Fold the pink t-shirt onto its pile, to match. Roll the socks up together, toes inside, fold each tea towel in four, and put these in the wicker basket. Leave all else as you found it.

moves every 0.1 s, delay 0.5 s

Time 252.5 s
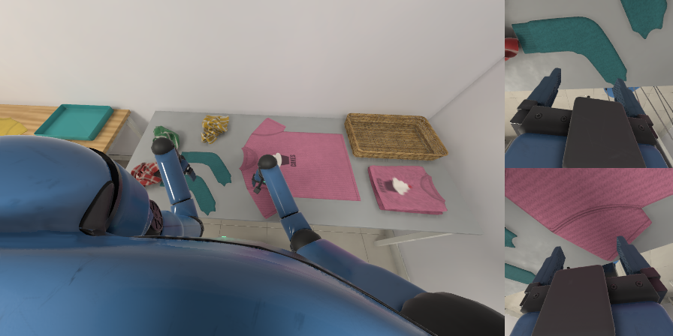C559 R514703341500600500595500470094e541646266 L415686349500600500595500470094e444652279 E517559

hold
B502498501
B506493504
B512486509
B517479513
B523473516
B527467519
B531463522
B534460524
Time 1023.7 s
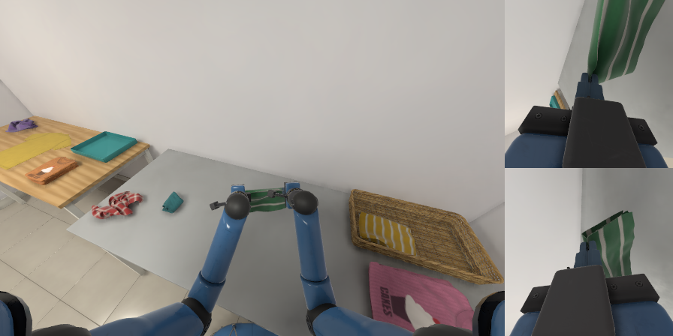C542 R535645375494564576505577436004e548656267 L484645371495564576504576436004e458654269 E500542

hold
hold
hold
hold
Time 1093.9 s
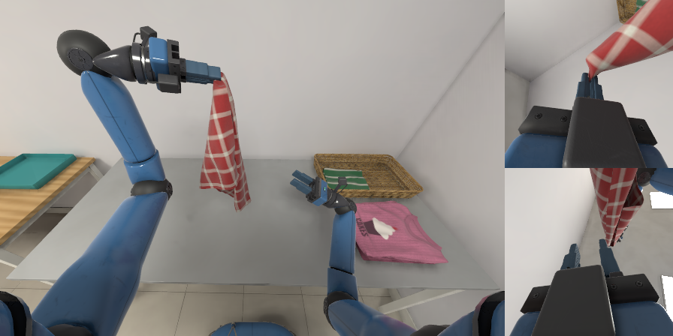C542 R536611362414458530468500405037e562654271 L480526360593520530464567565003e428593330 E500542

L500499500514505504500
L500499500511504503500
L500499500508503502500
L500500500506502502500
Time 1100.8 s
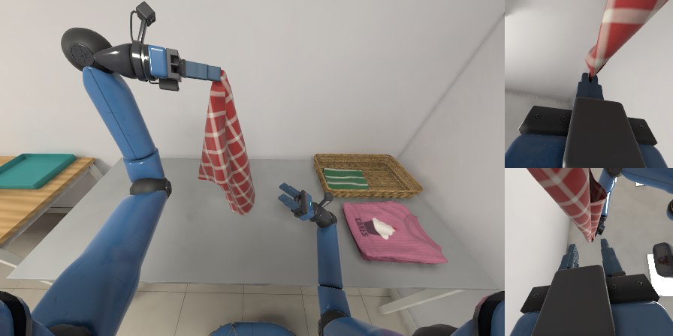C542 R520614345423437512485500401042e554657259 L480526360594521525469530590003e428592330 E500542

R473496499500497506500
R474492502500497504500
R477489505500498503500
R481488507500499503500
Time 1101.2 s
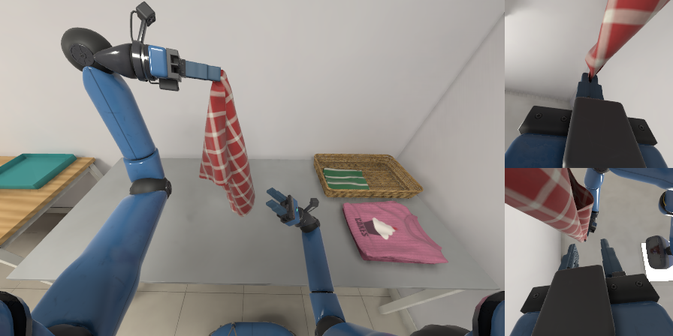C542 R510614341430429506491500400042e552658258 L480526360594521525469530590003e428592330 E500542

R485489506500499502500
R489491505500499501500
R493494503500499501500
R497497502
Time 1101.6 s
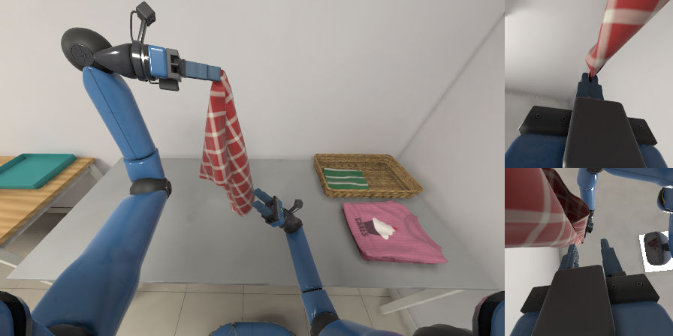C542 R497611342436423502497500400042e549657262 L480526360594521525469530590003e428592330 E500542

hold
hold
hold
hold
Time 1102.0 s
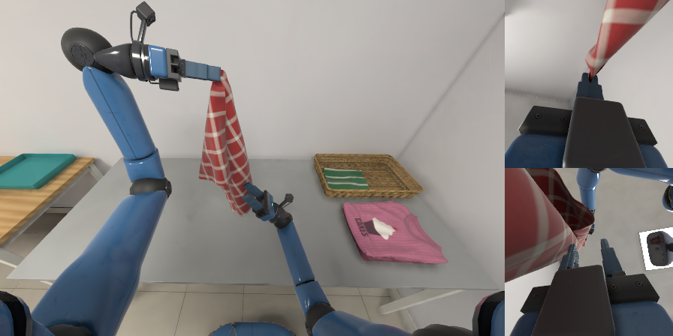C542 R492607344438422501498500400042e547656265 L480526360594521525469530590003e428592330 E500542

hold
hold
hold
hold
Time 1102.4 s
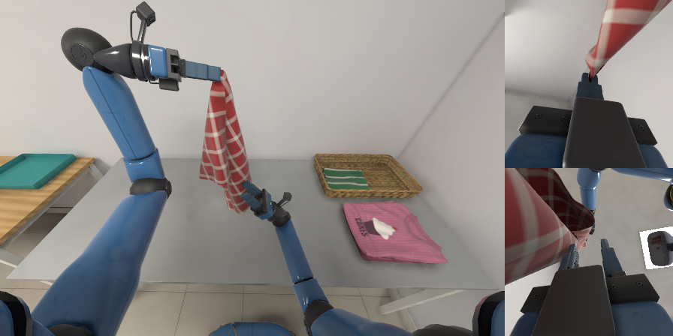C542 R492607344438421501498500400042e547656266 L480526360594521525469530590003e428592330 E500542

hold
hold
hold
hold
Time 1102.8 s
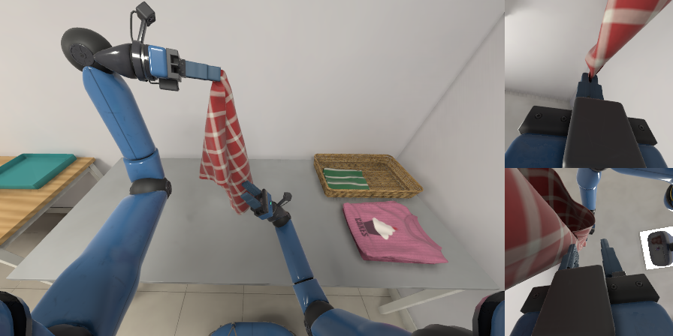C542 R492607344438421501498500400042e547656266 L480526360594521525469530590003e428592330 E500542

hold
hold
hold
hold
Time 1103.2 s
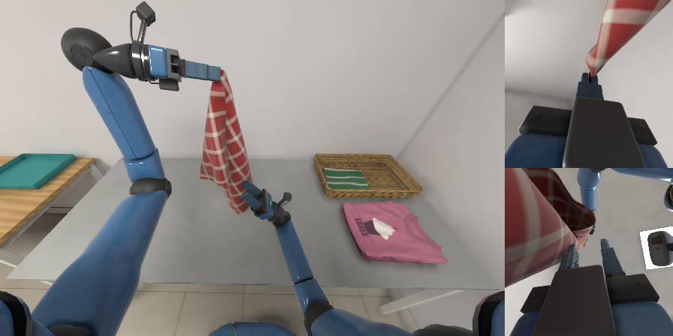C542 R492607344438421501498500400042e547656266 L480526360594521525469530590003e428592330 E500542

hold
R500499499501502500491
R499499497503504501500
R499500496505507501500
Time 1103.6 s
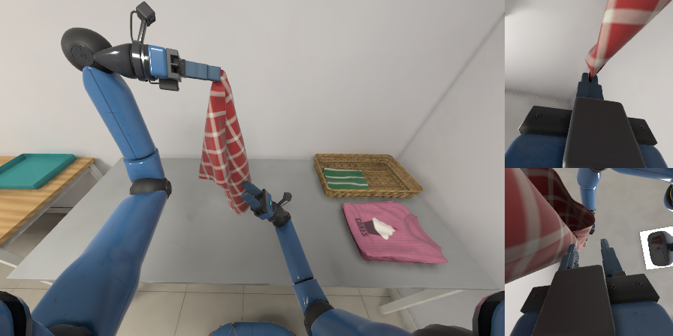C542 R492607344438421501498500400042e547656266 L480526360594521525469530590003e428592330 E500542

R499500495506509501500
R499500494507512501500
R498500493508514501500
R498500493509514501500
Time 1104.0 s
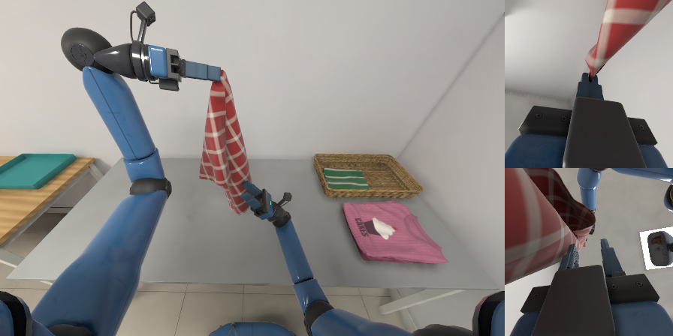C542 R492607344439421502495502400042e547656265 L480526360594521525469530590003e428592330 E500542

R498499494509514502500
R498499495509514502500
R498500496509514501500
R498500498509514501500
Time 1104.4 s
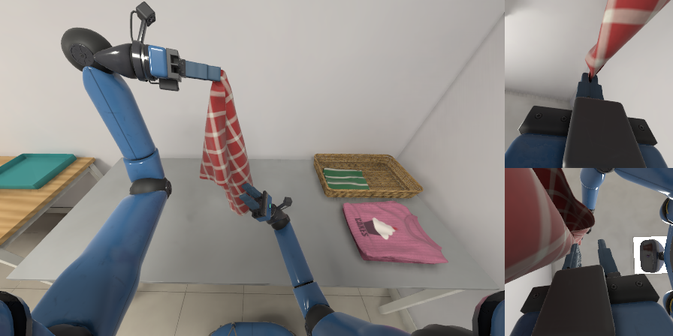C542 R491607342440420503480510402033e547657262 L480526360594521525469530590003e428592330 E500542

R498500499508514501500
R497499499508515501500
R497499499509515502500
R497499500509514502500
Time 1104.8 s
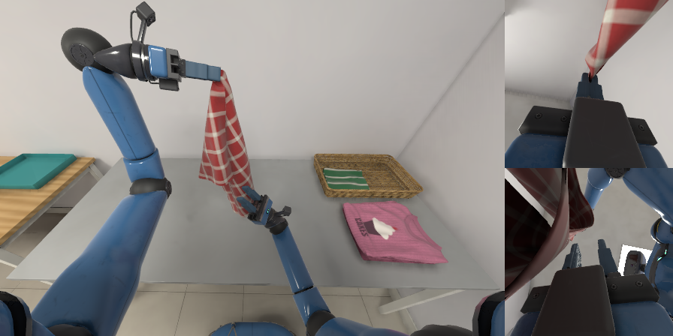C542 R490607339443418505457524413033e547657260 L480526360594521525469530590003e428592330 E500542

R496499501509514501500
R496499500509514501500
R496499500509514501500
R496498500509514501500
